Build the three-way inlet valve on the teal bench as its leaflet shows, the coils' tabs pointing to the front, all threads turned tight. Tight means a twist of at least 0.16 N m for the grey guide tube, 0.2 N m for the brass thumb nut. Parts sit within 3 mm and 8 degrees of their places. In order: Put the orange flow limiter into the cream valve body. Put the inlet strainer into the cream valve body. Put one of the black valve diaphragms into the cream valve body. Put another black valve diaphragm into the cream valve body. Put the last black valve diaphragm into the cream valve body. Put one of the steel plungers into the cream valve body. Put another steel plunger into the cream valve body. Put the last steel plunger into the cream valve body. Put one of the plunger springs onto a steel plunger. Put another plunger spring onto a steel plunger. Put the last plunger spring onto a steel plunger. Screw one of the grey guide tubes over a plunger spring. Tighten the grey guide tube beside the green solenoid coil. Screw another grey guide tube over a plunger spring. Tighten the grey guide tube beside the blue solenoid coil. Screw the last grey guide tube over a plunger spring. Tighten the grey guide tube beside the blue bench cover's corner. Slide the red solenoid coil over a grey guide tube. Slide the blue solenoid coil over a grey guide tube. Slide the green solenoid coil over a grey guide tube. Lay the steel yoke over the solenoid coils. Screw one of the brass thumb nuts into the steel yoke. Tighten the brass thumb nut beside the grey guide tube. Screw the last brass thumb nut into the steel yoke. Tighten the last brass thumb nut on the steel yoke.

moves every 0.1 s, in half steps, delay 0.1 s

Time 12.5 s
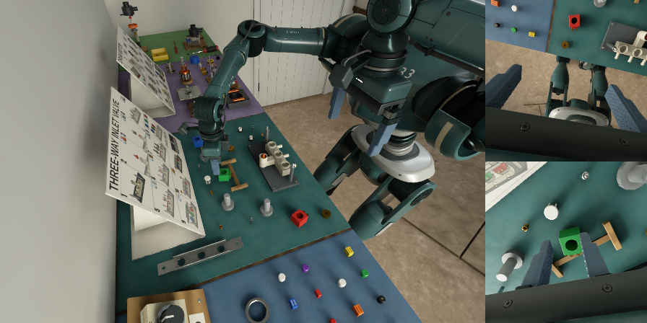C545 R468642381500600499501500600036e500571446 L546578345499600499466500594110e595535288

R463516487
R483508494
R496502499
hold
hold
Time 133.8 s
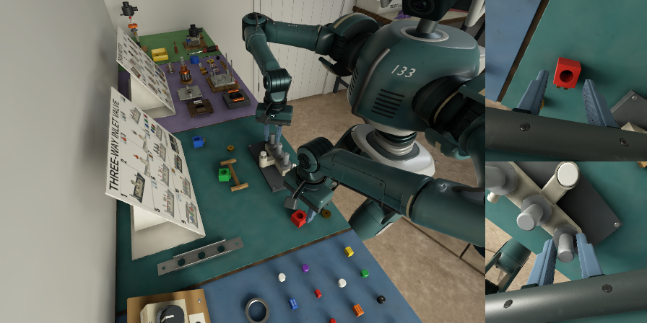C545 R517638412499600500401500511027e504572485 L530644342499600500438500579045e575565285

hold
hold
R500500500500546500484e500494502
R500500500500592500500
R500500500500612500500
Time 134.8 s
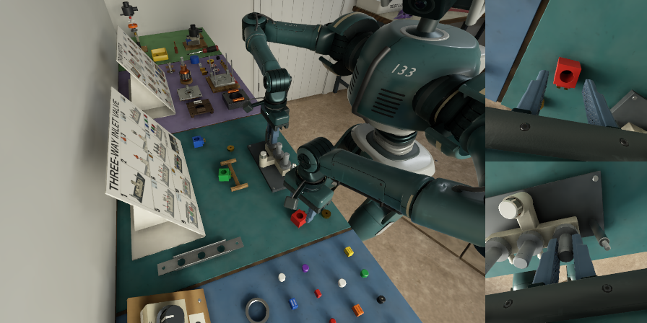C545 R518638412499600500484500599017e504572485 L530644342499600500438500579045e575565285

R500502500500614500500
R500502500500612500500
R500502500500614500500
R500502500500614500500e500500500
R500502500500614500500
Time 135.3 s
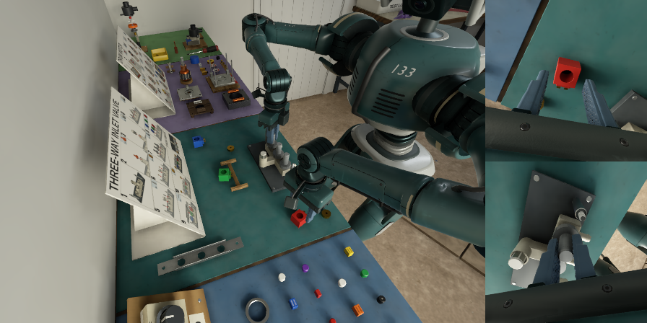C545 R517638412499600499576501565017e504573485 L530644342499600500438500579045e575565285

R500502500500612500500
R500502500500614500500
R500502500500614500500e500500502
R500502500500614500500
R500502500500612500500
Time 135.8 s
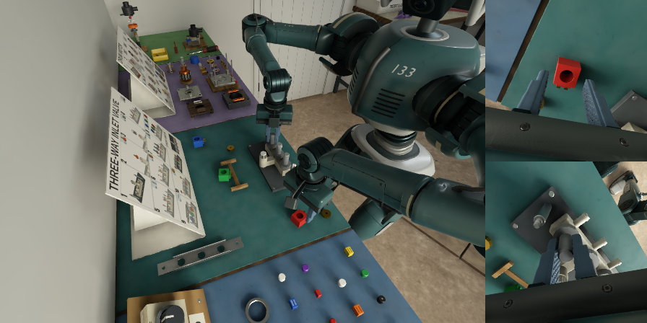C545 R517638412499600499596500470017e504573485 L530644342499600500438500579045e575565285

R500502500500614500500e500500502
R500502500500616500500
R500502500500614500500
R500502500500612500500
R500502500500614500500e500502502
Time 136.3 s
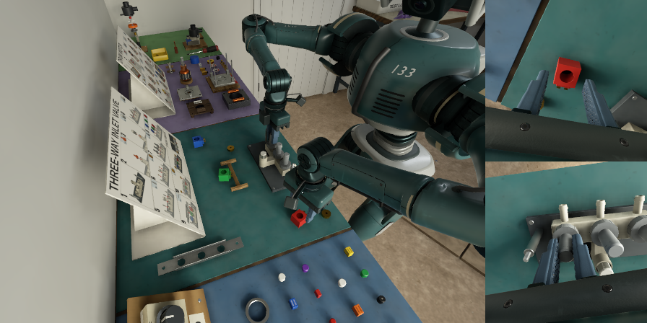C545 R517638412499600499526500403017e504574485 L530644342499600500438500579045e575565285

R500502500500614500500
R500502500500614500500
R500502500500614500500e500502502
R500502500500614500500
R500502500500600500510
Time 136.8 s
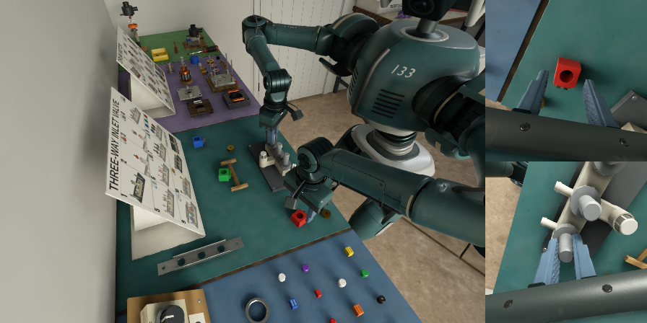C545 R517638412499600500431499428017e504574485 L530644342499600500438500579045e575565285

R500502500500524500500
R500500500500442500500e500496502
R500498500500396500500
R500500500500388500500
R500500500500388500500e500496500
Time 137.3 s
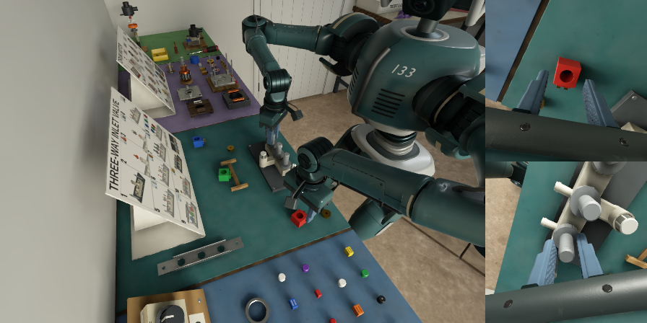C545 R518638412499600500465499406027e504574485 L530644342499600500438500579045e575565285

R500500500500390500500
R500500500500390500500
R500500500500390500500
R500500500500388500500e500496502
R500500500500388500500
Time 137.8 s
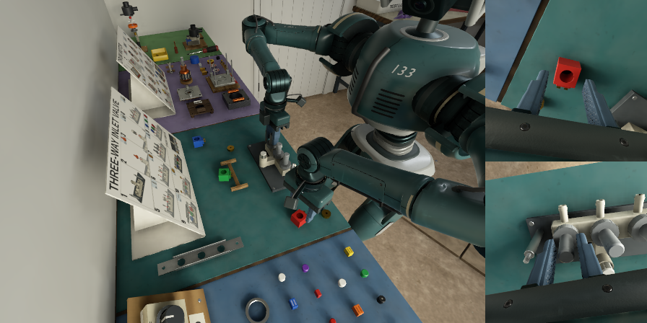C545 R517638412499600500560500420027e504574485 L530644342499600500438500579045e575565285

R500500500500390500500
R500500500500388500500e500494500
R500500500500388500500
R500500500500388500500
R500500500500388498500
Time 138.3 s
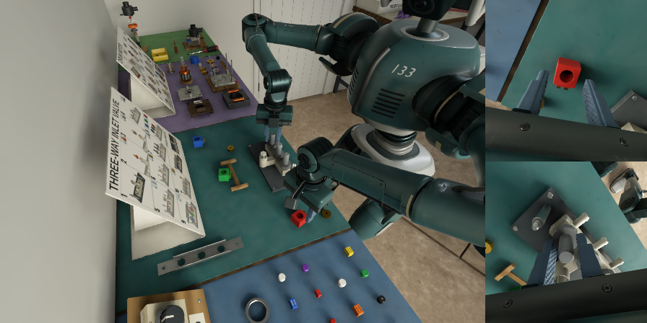C545 R518638412499600500600501507027e504573485 L530644342499600500438500579045e575565285

R500500500500388498500e500496502
R500500500500388500500
R500500500500396500500
R500500500500434500500
R500500500500474500500
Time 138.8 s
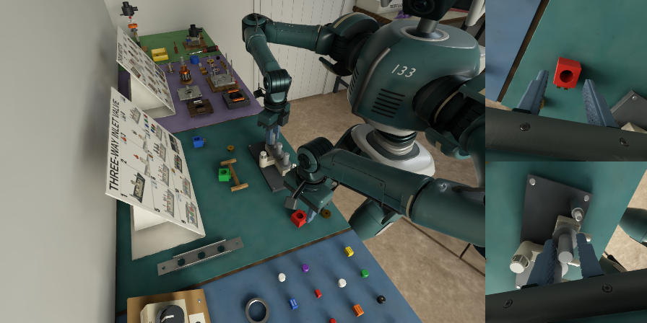C545 R518638412499600500559500581027e504573485 L530644342499600500438500579045e575565285

hold
hold
R500500500500544500484
R500500500500588500500e500496500
R498500500500612500500
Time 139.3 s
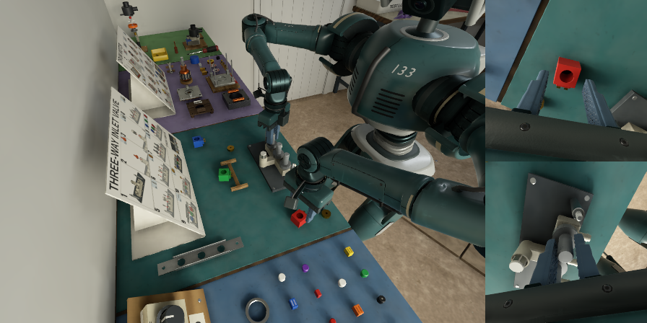C545 R517638412499600500579501562018e504573485 L530644342499600500438500579045e575565285

R500500500500608500500
R500500500500592500500
R500500500500576500493
R500500500500568500500e500496500
R500500500500566500500
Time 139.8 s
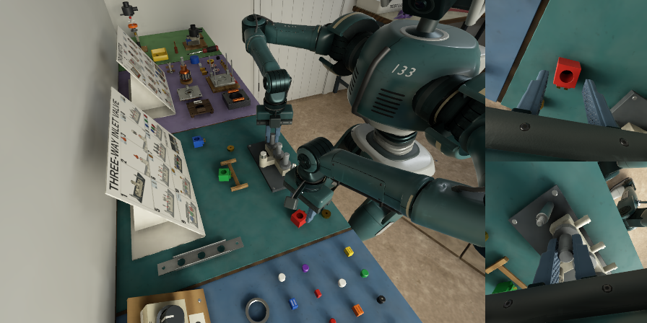C545 R517638412500600500599500487017e504573485 L530644342499600500438500579045e575565285

R500500500500564500500
R500500500500564500500
R500500500500566500500
R500500500500566500500
R500500500500564500500e500498498
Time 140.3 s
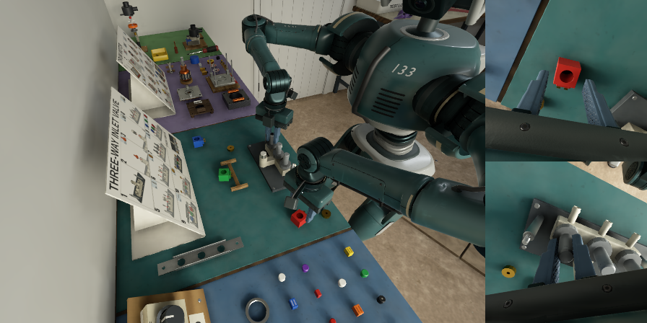C545 R517638412500600500576500435017e504574485 L530644342499600500438500579045e575565285

R500500500500564500500
R500500500500564500500
R500500500500566500500
R500500500500564500500
R500500500500562500500e500496500
